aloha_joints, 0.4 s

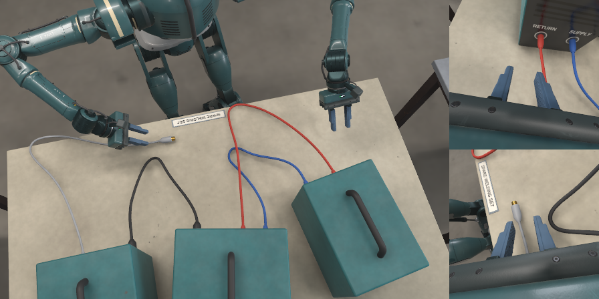R joints 68 98 -87 125 -58 42 -63, 346 -285 96, 27 65 -71, 93 -38 1, 32. L joints 86 58 -86 95 -113 54 31, 620 293 171, 66 -13 -74, -20 -98 -1, 36. Torso joints 353. Base. Camera 938 -249 1323, -33 14 -93, 44 90 -2
[1.506, 1.018, -1.495, 1.656, -1.966, 0.938, 0.548, 0.33, 1.182, 1.706, -1.525, 2.180, -1.017, 0.740, -1.099, 0.29, 0.353, 0.000, 0.000, 0.000]

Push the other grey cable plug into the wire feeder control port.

[1.505, 1.018, -1.496, 1.656, -1.967, 0.938, 0.548, 0.33, 1.130, 1.655, -1.572, 2.197, -1.050, 0.671, -1.151, 0.29, 0.354, 0.000, 0.000, 0.000]
